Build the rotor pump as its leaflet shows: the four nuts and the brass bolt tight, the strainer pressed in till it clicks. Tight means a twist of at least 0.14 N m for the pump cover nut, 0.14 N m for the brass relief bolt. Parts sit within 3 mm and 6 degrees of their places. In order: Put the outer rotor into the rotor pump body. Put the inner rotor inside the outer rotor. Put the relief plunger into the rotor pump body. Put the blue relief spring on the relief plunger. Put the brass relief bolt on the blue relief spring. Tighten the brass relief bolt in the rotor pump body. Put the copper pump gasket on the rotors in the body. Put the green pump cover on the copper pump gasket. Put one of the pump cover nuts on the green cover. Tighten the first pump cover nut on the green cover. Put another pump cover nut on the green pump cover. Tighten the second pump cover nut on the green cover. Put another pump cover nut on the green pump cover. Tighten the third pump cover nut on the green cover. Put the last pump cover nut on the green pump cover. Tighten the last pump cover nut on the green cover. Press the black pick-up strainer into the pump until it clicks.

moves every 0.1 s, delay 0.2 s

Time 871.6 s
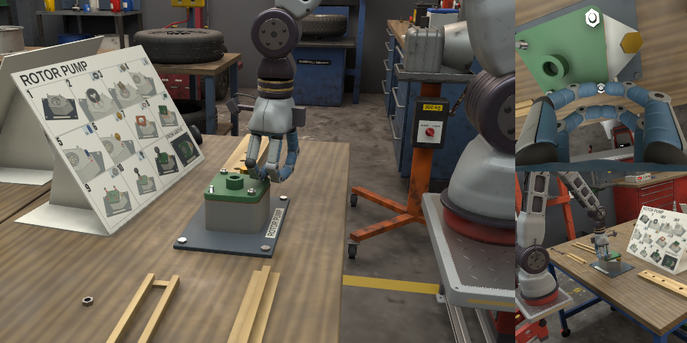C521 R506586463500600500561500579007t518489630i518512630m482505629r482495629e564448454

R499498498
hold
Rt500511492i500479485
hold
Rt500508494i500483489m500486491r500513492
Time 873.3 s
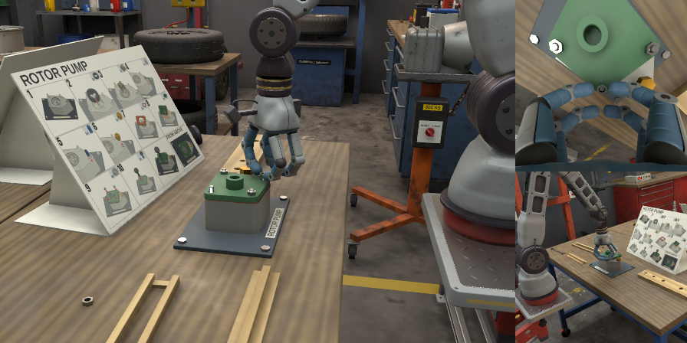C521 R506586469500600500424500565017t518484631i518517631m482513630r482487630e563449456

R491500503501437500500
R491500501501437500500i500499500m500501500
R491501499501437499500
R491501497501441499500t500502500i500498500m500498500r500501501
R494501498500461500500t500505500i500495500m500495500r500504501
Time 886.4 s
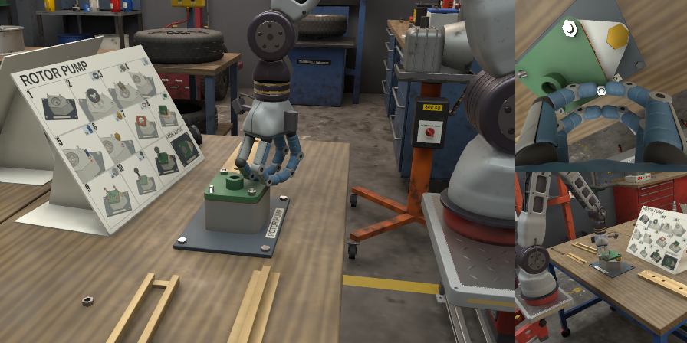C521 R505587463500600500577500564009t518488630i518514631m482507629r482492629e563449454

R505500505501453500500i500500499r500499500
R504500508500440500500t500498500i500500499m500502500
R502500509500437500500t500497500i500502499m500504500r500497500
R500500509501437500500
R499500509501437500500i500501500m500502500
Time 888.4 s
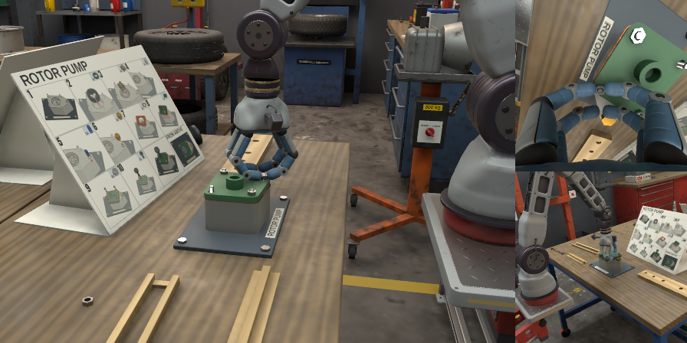C521 R502587470500600500400500491008t519488630i518512630m482505626r482494626e560450457

R509499497500563500500t499513493i500480488m500486493r500514493
R508499495499563500500t499510495i500482490m500489495r500512495
R508499494499563500500t500509495i500484491m500491495r500510495
R507499493499563500500t500506496i500487493m500493496r500507496
R505500491499563500500t500504498i500490495m500497498r500504498
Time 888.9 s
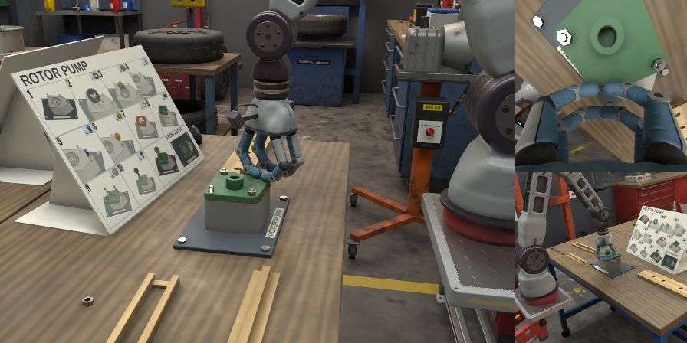C521 R506587468500600500448500585005t518490630i518511630m482505627r482494628e562449456

R503500490499563500500t500503498i500493496m500499499r500501499
R502500490499563500500t500502499i500494497m500501500r500499500
R499500490499563500500t500501499i500495497m500501501
R498500491500559500500i500496498r500499500
R498500493500539500500t500501499i500498499r500501500
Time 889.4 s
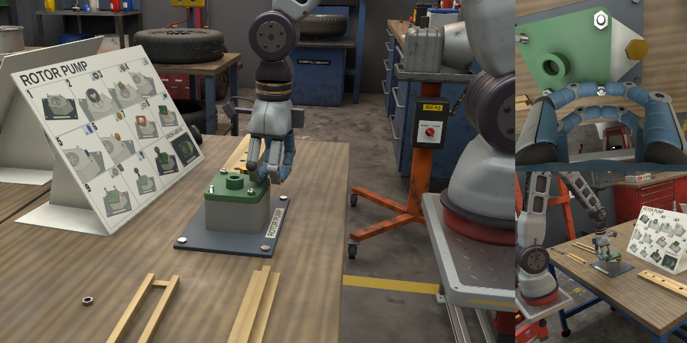C521 R506587463500600499562500579008t518489630i518513631m482507628r482492628e563449455

R501500496500512500500t500501500i500499500m500499499r500501500
R504500501500478500500t500500499i500499500m500500499r500500499
R506501505500452500500t500499500i500499500r500499500
R505501508501439500500t500499500i500500499m500502500
R502500509501437500500t500497500i500502499m500503500r500497500
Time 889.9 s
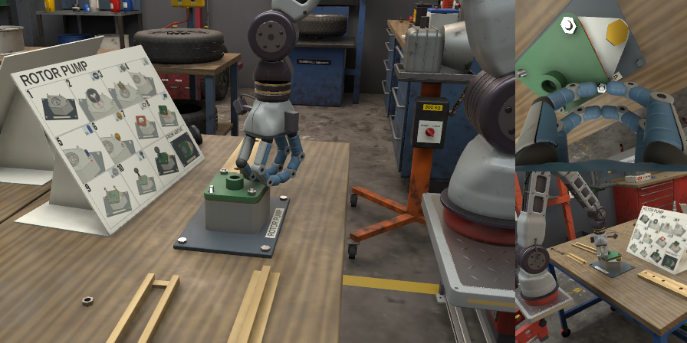C521 R507587463500600500555500584011t518488630i518515631m482507628r482492628e563449455

R500499509501437500500i500502499m500503500
R499500509500441500500
R499500505500461500500
Ri500499500m500503501r500498501
Ri500498500m500504502r500497502
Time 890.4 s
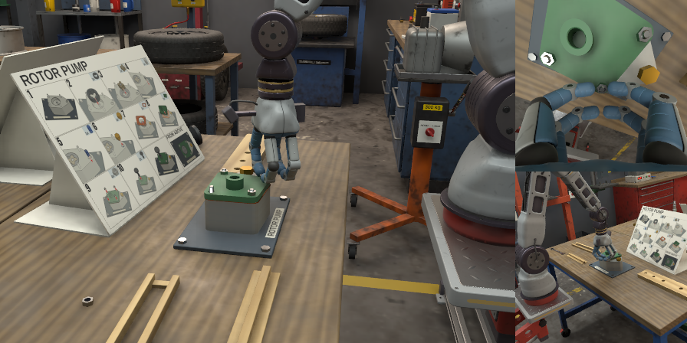C521 R507587467500600500461500592016t518485630i518517630m482510628r482489628e563449456

Rr500497502
R500500501500496500500
R498500504500475500500m500501501
R495500506501453500500
R493500507501440500500
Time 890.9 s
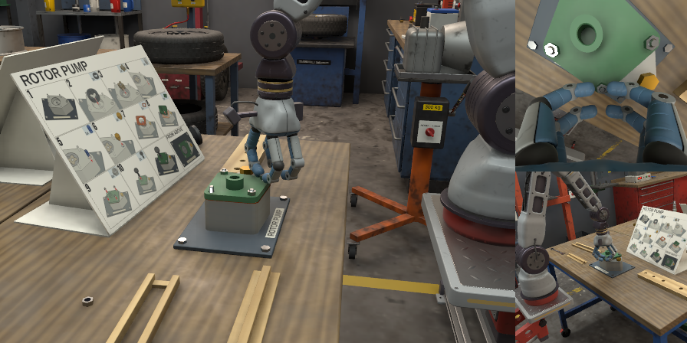C521 R507587468500600500447500585015t518485630i518515631m482514630r482486630e563449456

R492500505501437500500
R491500503501437500500
R490500501501437500500
R491500499501437499500
R492500497501441499500t500502500i500498500m500499500r500501500
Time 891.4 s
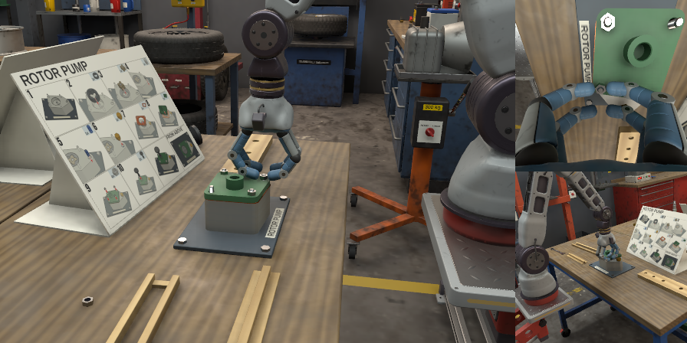C521 R502587470500600500400500493014t518485630i518515630m482514630r482486630e560450457

R495500498500461500500t500505500i500495500m500496500r500504500
R498501500500488500500t500501500i500499500m500499500r500501500
R503501502500522500500t500506497i500491495m500491495r500509495
R507501502500548500500t500511493i500482488m500483489r500516489
R509501502499561500500t500516489i500478484m500479485r500520485
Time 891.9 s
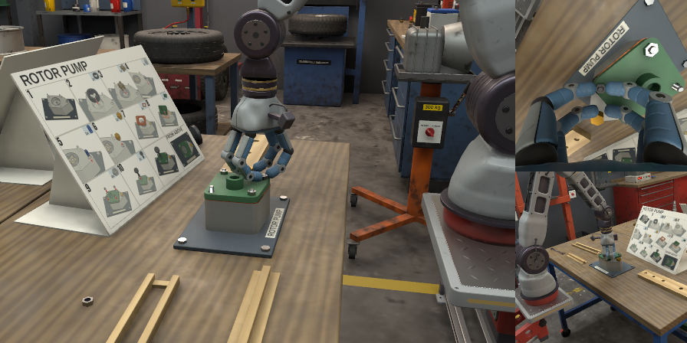C521 R501587470500600500409500460009t519487630i518512630m482508628r482492627e559450457

R510501500499563500500t500514490i500479485m500486490r500514491
R509501498499563500500t500515491i500478486m500486492r500515492
R509501496500563500500t500514492i500479488m500487493r500513493
R508501494500563500500t500512493i500481489m500489494r500511494
R507501492500563500500t500511494i500483491m500491495r500509495
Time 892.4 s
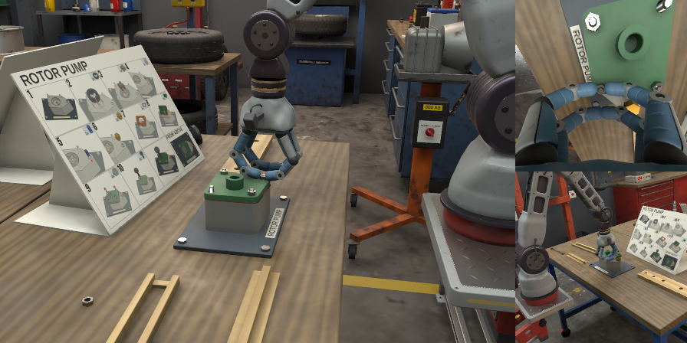C521 R505587469500600500416500555009t519488630i518513630m482506627r482495627e562449457

R505501491499563500500t500509495i500486492m500493496r500506496
R503501490499563500500t500507496i500488494m500495498r500504498
R501501490499563500500t500506497i500489495m500497499r500503499
R499501490499563500500t500505497i500491496m500498499r500502500
R497501490499563500500t500504497i500492496m500499499r500501499
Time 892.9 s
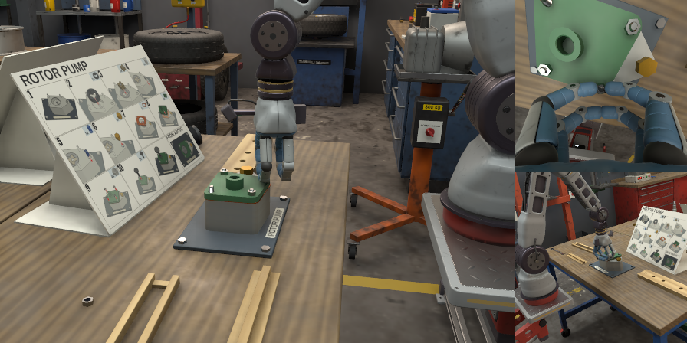C521 R507587465500600500512500599009t519488631i518513630m482506628r482494627e563449455

R496501491500559500500t500503498i500494497m500499499r500501499
R497501494500538500500t500501500i500498500m500499500r500501500
R498500498500511500500t500499500i500501500m500499500r500501500
R502500502500478500500m500501500r500499500
R504500505500453500500t500499500i500501500
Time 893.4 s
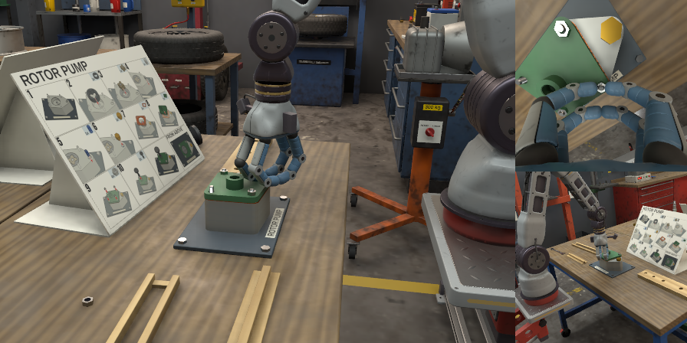C521 R506587462500600500575500566010t519488630i518514631m482507629r482493628e563449454

R504500508500440500500t500498500i500501500r500499499
R502500509501437500500t500496500i500503500m500503500r500497500
R501500510501437500500t500497500
R499500510501437499500
R497500509501437499500t500501500i500499500m500504501r500496501
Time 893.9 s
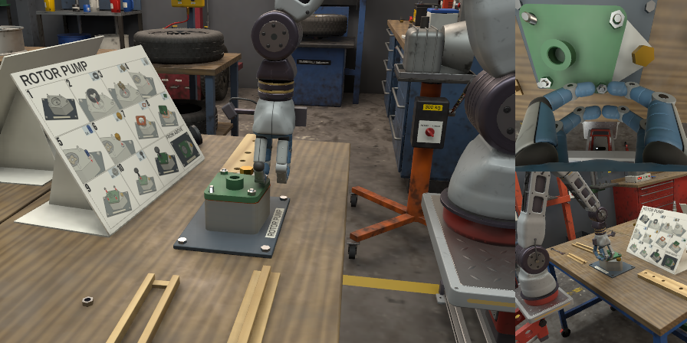C521 R507587466500600500492500600017t519484630i518517631m482510628r482491628e564449456

R495500508501436500500i500498500r500496502
R493500507500436500500m500504502
R492501505500437500500r500498501
R491500502501437500500i500499500
R491500501501437500500
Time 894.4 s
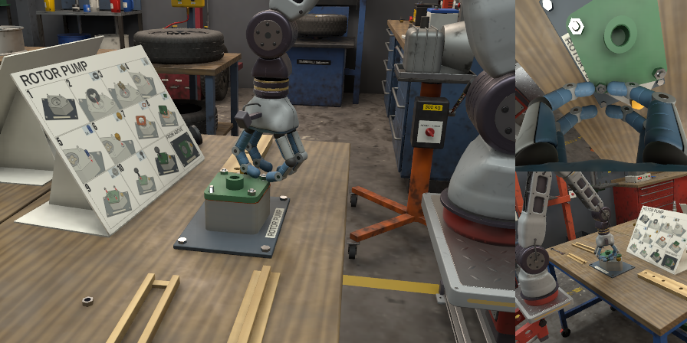C521 R504587470500600500407500537015t519485630i518516631m482514630r482486630e561449457

R490500499501437500500
R492500498501441500500t500502500i500498500m500498500r500501500
R495500497500461500500t500505500i500495500m500495500r500504500
R498501499500488500500t500504498i500494497m500494497r500506498
R503501501500522500500t500509494i500486491m500486491r500513492
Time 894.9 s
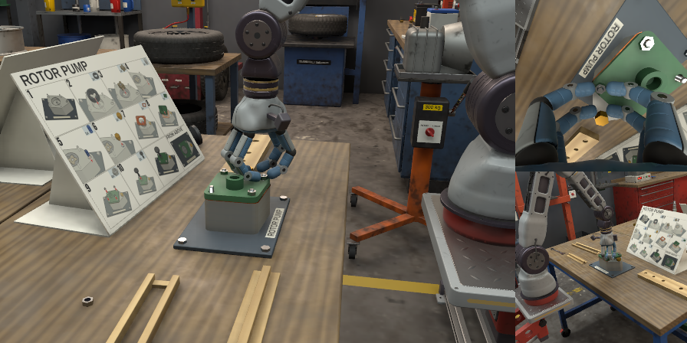C521 R500587469500600500418500443011t519487631i518513631m482513631r482487630e559450457

R507500503500548500500t500514490i500479485m500481486r500519486
R509500502499561500500t500514491r500516489
R510500500499563500500t499515492i500479487m500486492r500515492
R510500498499563500500t499514492i500480488m500487493r500513493
R509500496500563500500t500512493i500482489m500489494r500511494
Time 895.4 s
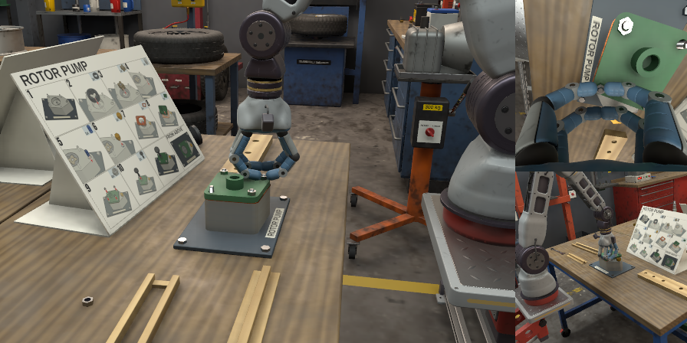C521 R503587470500600500401500513008t519488630i518512630m482506626r482494626e561450457

R507501494500563500500t500509494i500484491m500492495r500508495
R506501492499563500500t500507495i500487493m500495497r500505497
R505501491499563500500t500505497i500490495m500497499r500503499
R503501490499563500500t500504498i500491496m500498500r500502500
R501501490499563500500i500492496m500499500r500501499
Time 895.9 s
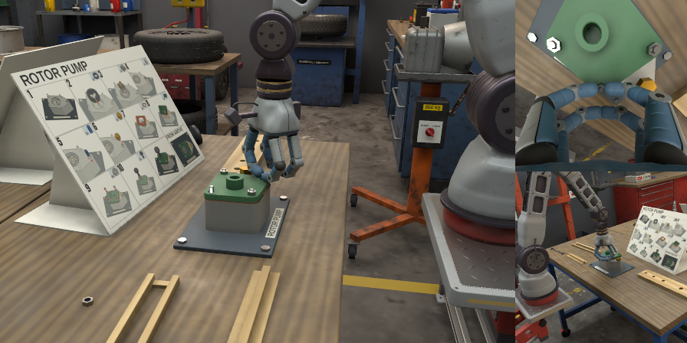C521 R507587467500600500478500598008t518489630i518513630m482506627r482494628e563449456

R499501490499563500500t500503498i500493497m500499500r500501499
R497501491499563500500m500500499r500500499
R496500492499559500500t500502499i500495498m500500499
R497500494500538500500t500501500i500498499m500499500r500501500
R499500497500513499500t500500501i500501500m500500501r500501500
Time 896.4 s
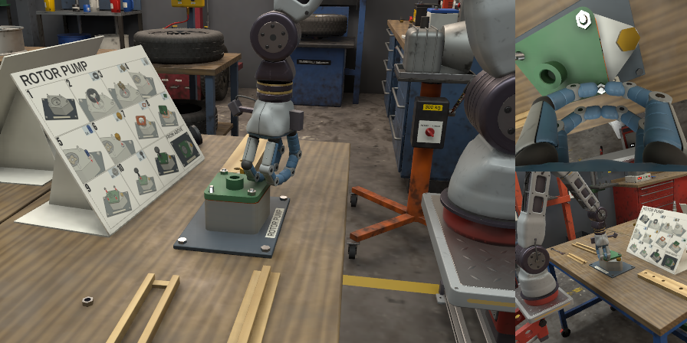C521 R506587463500600500569500572008t518489630i518513631m482507628r482493628e563449454

R501500501500488499500t500499500r500499500
R503500503500474500500i500501500m500501500
R502500502500478500500t500498500i500501500m500502500r500498500
R501500501500490500500t500497500i500503500m500503500r500497500
hold
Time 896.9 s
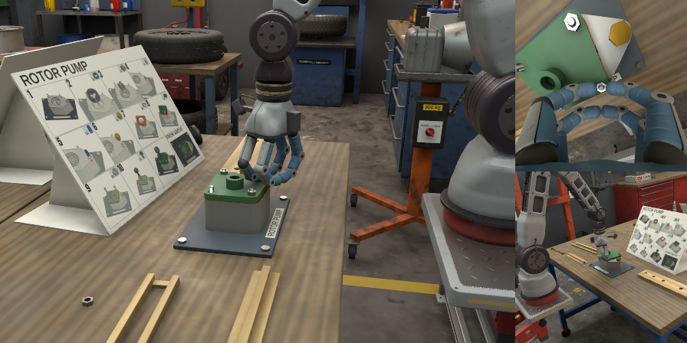C521 R507587463500600500560500580012t518487630i518515631m482508629r482492628e563449454

R500500500
R499501500500496500500i500500499m500504501r500497501
R501500503500475500500i500498500m500504501r500497502
R502500507500452500500m500504501r500497502
R502500510500440500500
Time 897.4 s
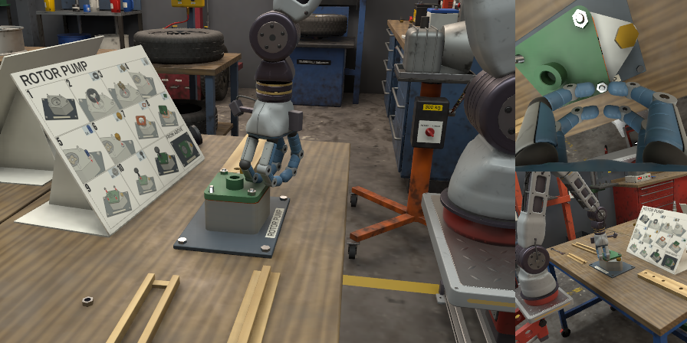C521 R507587464500600500539500592016t518485630i518516631m482513629r482487630e563449455

R500500510501437500500
R498500509501436500500
R496500508501436500500r500499500
R494501508500437500500
R494500507500441500500
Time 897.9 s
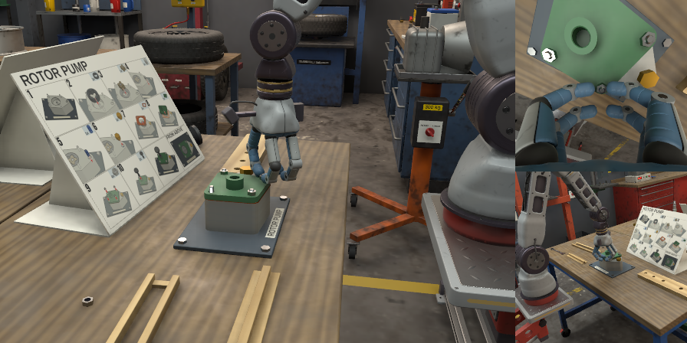C521 R506587468500600500435500576015t518485630i518515631m482514630r482486630e563449456

R496501504500461500500
R498502501
R499503500500497500500m500501501
hold
Rt500500501
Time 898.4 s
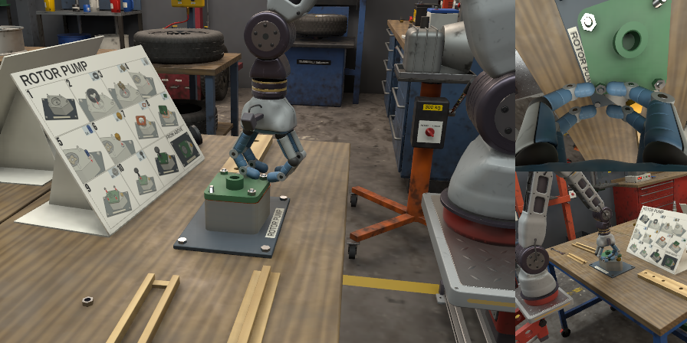C521 R504588470500600499408500540014t518485630i518515630m482515630r482485630e561450457

hold
Ri500501501
hold
R500502500501500500500
R500500500501496500500t501500501
R499499500501491500500
R498499500500488500500t500500501i500501501
R498501500500488500500t500501501i500499500m500498500r500501500
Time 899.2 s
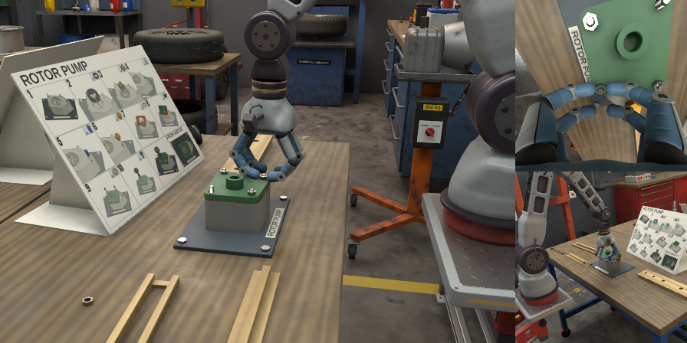C521 R504587470500600500406500534014t519485631i518515631m482515631r482485630e561450457

R499501501500492500500t500505500i500495500m500495500r500505500
hold
Rt500499500i500499500m500495500r500505500
Ri500500499m500495500r500505500
R500502500m500495500r500505500
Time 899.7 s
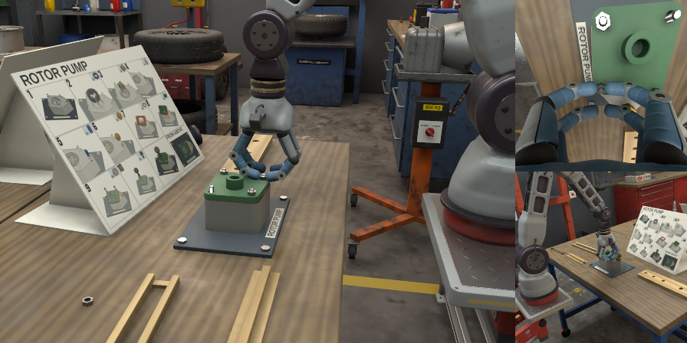C521 R504587470500600500403500523010t519487631i518513631m482510631r482490630e561450457

R500501500500501499500m500495500r500505500
R501501499500508499500t500507497i500489495m500491494r500509494
R503501499500519500500t500514492i500479487m500482485r500518486
R505500497500535500500t500518488i500474481m500476478r500524479
R506500496500548500500m500477480r500523481
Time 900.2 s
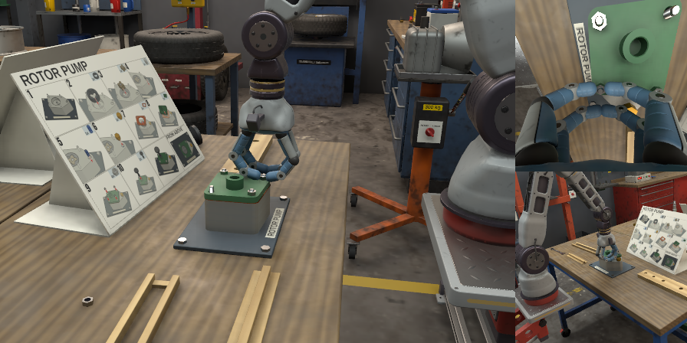C521 R505588470500600500408500540008t519488630i518512630m482505629r482495629e561450457

R506500494500555500500t499518488i500472480m500476481r500524481
R505500493500557501500
R504501492499557500500
R503501492499555500500
R501501492499546500500
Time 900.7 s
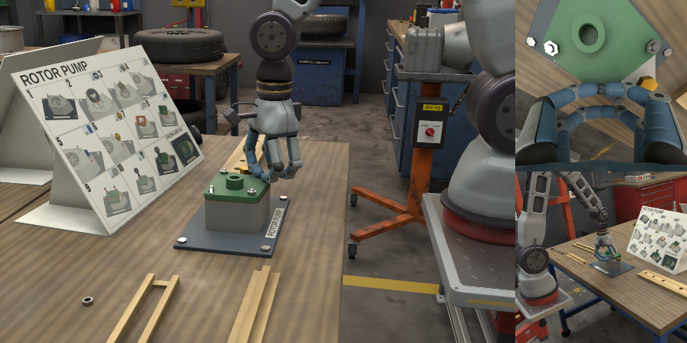C521 R507588467500600500480500598007t518489630i518512630m482505629r482495629e563449456

R501501493500537500500
R500501494499531500500
R500501495499529500500
R499501495499529500500
R499501495500529499500
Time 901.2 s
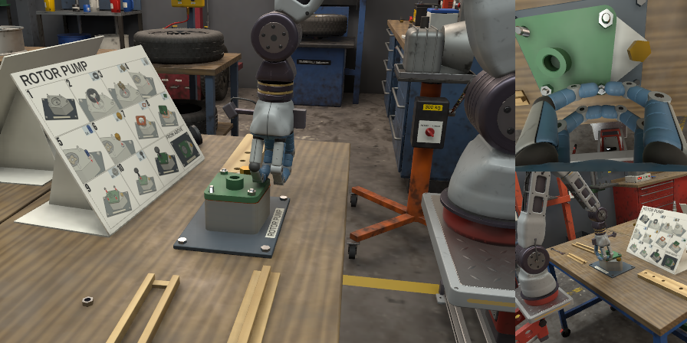C521 R506588464499600500542500591006t518490630i518512631m482505629r482496628e563449455

R499501495500530499500t501517487i500472479m500476481r500522483
R498501495500530500500
R498501495499529500500
R498501496499527500500t500514490i500474482m500478484r500521485
R498501497500518499500t500512492i500477485m500480486r500518488
